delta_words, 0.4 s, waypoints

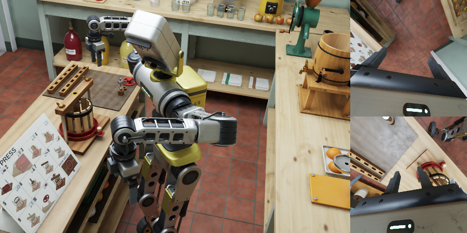R -348 975 1741, 0 100 -1, 64 -1 -77, 46. L -101 846 785, 0 100 0, 46 0 -89, 110. Base. Camera 1273, 3 60 80, 100 -5 0

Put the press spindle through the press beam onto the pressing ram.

R right 51 down 50 away 76 ccw 26 L right 0
